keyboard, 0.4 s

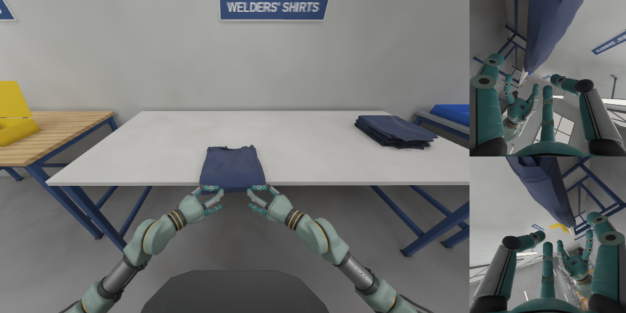R 67 442 391, -69 7 72, -63 44 -64, 52, tips 0 -13 147, 65 38 148, -12 7 147. L -62 443 391, 68 8 73, -64 -43 64, 57, tips 0 14 147, 71 -41 147, -12 -7 147. Base. Head 0 36. Camera 496, 0 58 81, 100 0 0

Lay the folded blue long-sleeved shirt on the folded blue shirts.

R> a1 f2 w29 z4 index 4 2 -1 L> a4 f2 w29 x1
